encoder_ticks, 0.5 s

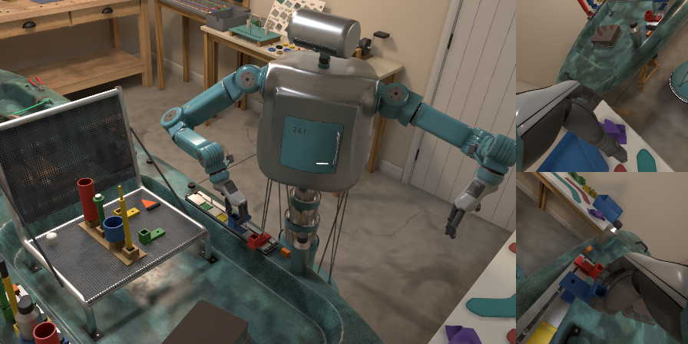R joints 25 54 -36 122 65 -64 -11, 382 -190 74, -3 1 -100, 54 84 -1, 22, tips 14 25 124, 24 62 125, 6 63 125. L joints 57 69 -26 90 85 -101 -26, 431 460 264, -23 20 -95, -73 61 31, 96, tips 15 12 123, 21 -106 124, 4 -106 125. Torso joints 376. Base. Camera 1565 93 1066, -82 -15 -55, -22 97 6
2337,2659,1642,3436,2786,1319,1919,22,14,25,124,24,62,125,6,63,125,2700,2828,1754,3076,3016,897,1751,96,15,12,123,21,-106,124,4,-106,125,376,0,0,2048

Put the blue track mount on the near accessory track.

2318,2658,1635,3445,2765,1332,1928,8,17,41,120,23,53,123,6,57,122,2700,2828,1754,3076,3016,897,1751,96,15,12,123,21,-106,124,4,-106,125,376,0,0,2048
